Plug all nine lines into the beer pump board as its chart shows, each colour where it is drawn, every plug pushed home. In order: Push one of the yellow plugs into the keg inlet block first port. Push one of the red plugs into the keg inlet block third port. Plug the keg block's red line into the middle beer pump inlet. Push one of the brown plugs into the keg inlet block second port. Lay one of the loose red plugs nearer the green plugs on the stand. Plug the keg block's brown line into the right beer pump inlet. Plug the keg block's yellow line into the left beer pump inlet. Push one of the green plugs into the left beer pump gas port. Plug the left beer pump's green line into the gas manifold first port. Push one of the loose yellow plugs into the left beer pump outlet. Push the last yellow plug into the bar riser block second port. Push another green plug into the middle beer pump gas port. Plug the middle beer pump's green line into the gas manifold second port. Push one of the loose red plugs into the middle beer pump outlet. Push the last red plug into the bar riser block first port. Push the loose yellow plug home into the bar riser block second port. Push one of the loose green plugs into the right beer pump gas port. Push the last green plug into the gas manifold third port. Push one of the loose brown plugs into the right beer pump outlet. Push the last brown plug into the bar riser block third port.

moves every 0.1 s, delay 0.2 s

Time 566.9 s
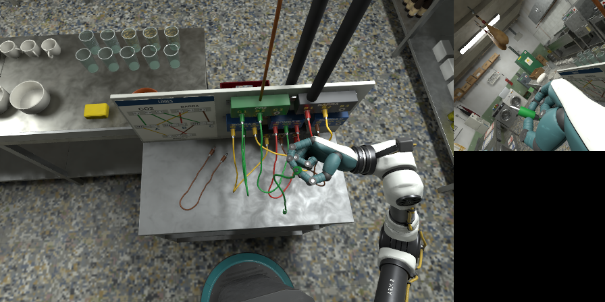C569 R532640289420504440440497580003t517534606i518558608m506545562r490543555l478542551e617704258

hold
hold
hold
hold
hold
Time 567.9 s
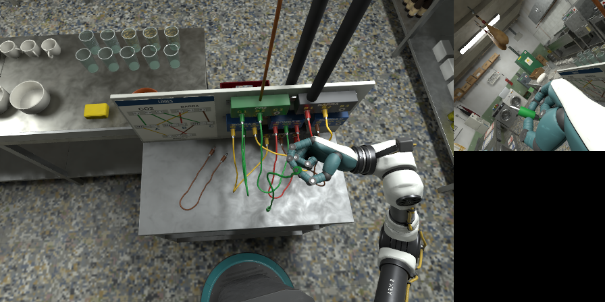C569 R532640289420504440440497580003t517534606i518558608m506545562r490543555l478542551e617704258

hold
hold
hold
hold
hold
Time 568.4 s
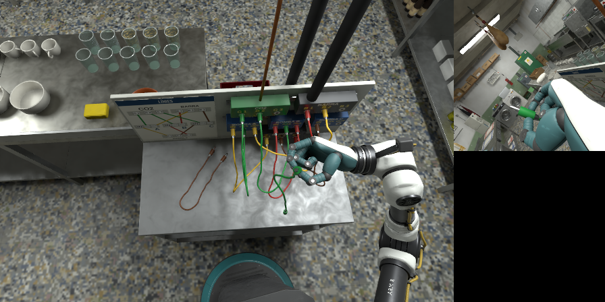C569 R532640289420504440440497580003t517534606i518558608m506545562r490543555l478542551e617704258

hold
hold
hold
hold
R499503498499501500500
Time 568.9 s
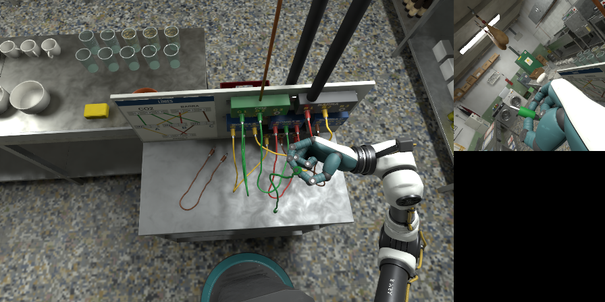C569 R532640289420504440440497580003t517534606i518558608m506545562r490543555l478542551e617704258

R500507498498501500500
R500510498497502499500
R501512498496502499500
R500513498496502498500
R501514499496502498500
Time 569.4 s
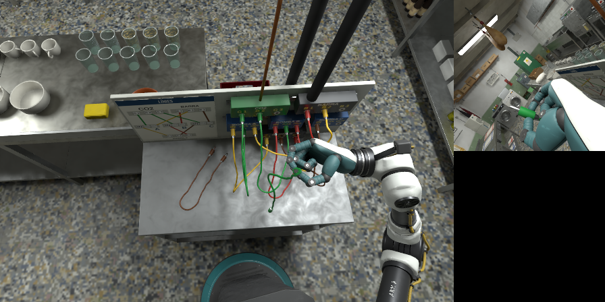C569 R533644289419502442442501581003t517534606i518558608m506545562r490543555l478542551e621704255

R501514500496503497500
R501514500496503497500
R501514501496502496500
R502514502496502496500
R502513502496502495500
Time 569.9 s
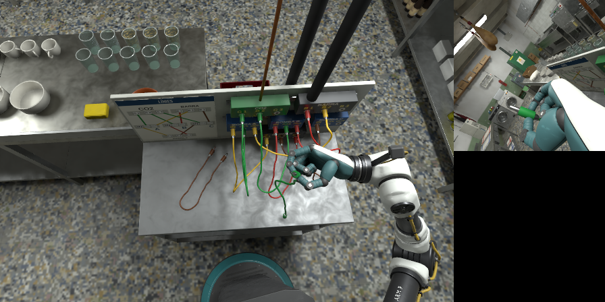C569 R534651289416501445445508583003t517534606i518558608m506545562r490543555l478542551e627704249

R503513502497502495500
R503511503497502495500
R503511504497502494500
R507517507496503491500
R512525512494504487500
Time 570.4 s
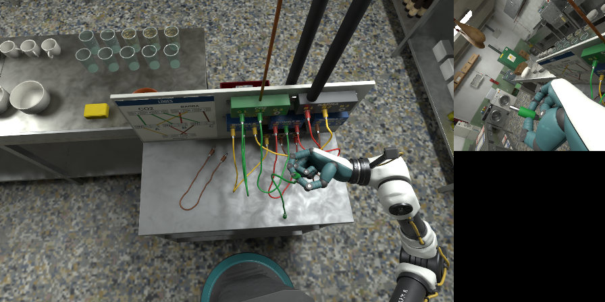C569 R536658291415504448449517584003t517534606i518558608m506545562r490543555l478542551e630703246

R521531518492506482500
R529534523491508479500t502510495i502488493
R537535528490510476500t503512494i503486491
R542533530488511475500t503515493i504484490
R546530530487512475500t503517491i504482488
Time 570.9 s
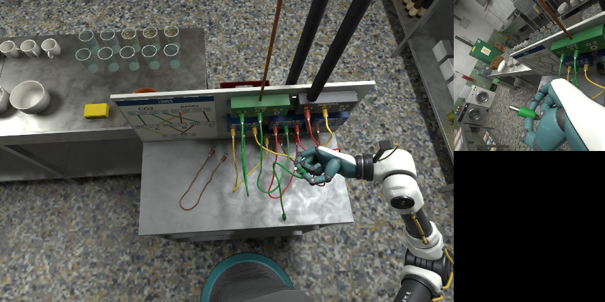C569 R546673300413521454465539585003t517534606i518558608m506545562r490543555l478542551e633701244

R548529529486513477500t503519489i505481486
R548529528485516479500t503521487i505479485
R547531527486519481500
R545536526489523485500t503521488
R542541523493525488500
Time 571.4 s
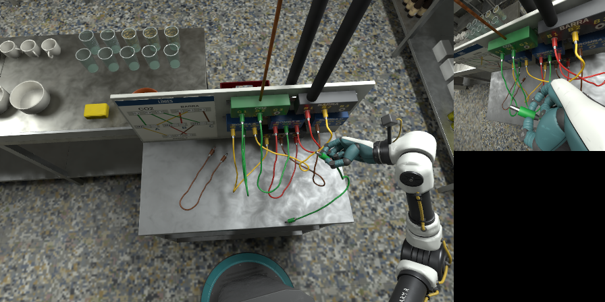C569 R569689315417544466503565576003t518534605i518558607m506545562r490543555l478542551e628702250

R540545517497528491500
R537546512501529492500
R535543517503530495500
R533539527502530497500
R529539537499530499500
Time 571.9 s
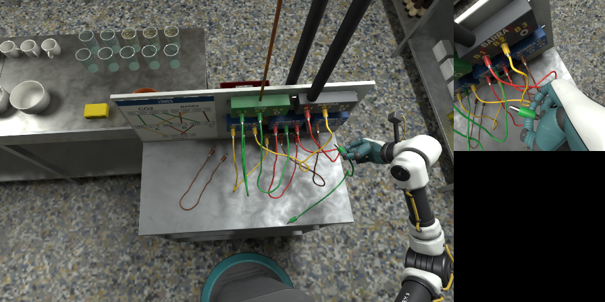C569 R590711326417556499545567559002t517534605i518558607m506545562r490543555l478542551e637703237

R523542541496530500500
R512546539493528501500
R500548535490525501500
R486545529489520500500
R477537525489515499500
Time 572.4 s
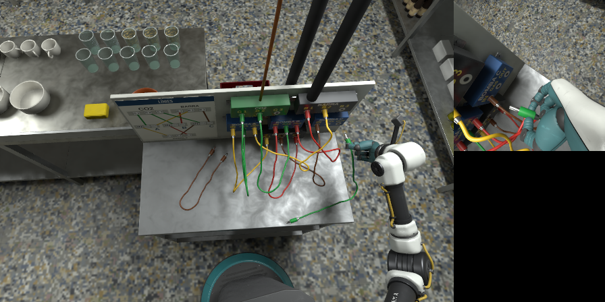C569 R602732345426558534567569528002t517534605i518558607m506545562r490543555l478542551e617719246

R475527521492509499500
R478518518494505499500
R486509511
R493502504
Rt503517491i504482488
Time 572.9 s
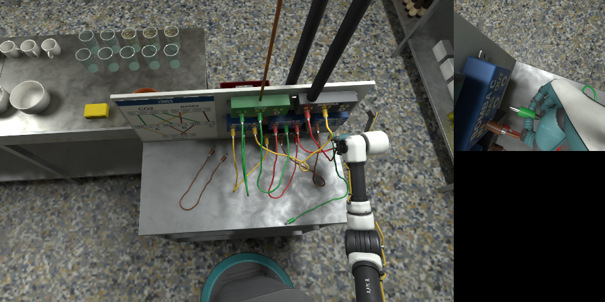C569 R594748356433563538570571505002t517534605i518558607m506545562r490543555l478542551e595721258

Rt502512494i503486491m500500499r499501499l500501499
Rt502508496i502490494
hold
Ri502489494r500500501l501500501
R499497499
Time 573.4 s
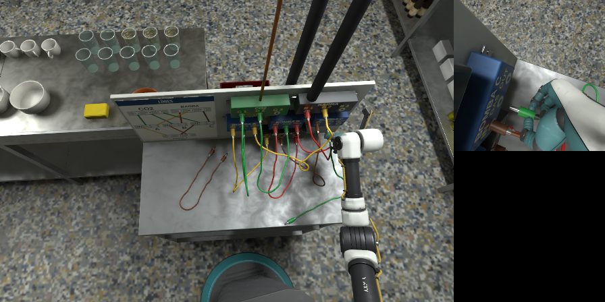C569 R593749357433564538570571505003t518534606i518559607m506545562r489544554l477543550e595721258

hold
hold
hold
hold
hold
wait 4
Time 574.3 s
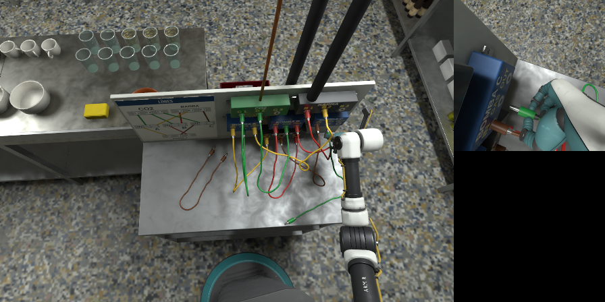C569 R593748357433564538570571505003t518534605i518559608m506545561r490544556l478543551e595721258

hold
hold
hold
hold
hold
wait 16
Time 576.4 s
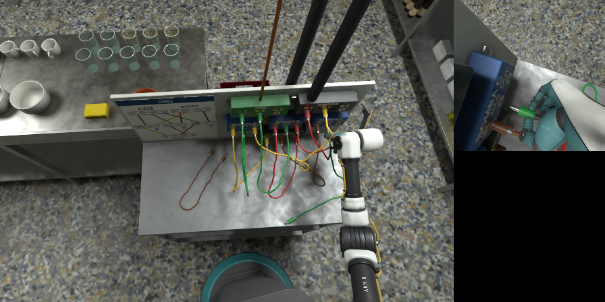C569 R593748357433564538570571505003t518534605i518559608m506545561r490544556l478543551e595721258

hold
hold
Rt501508497i503488493m500500501l500499500
hold
hold
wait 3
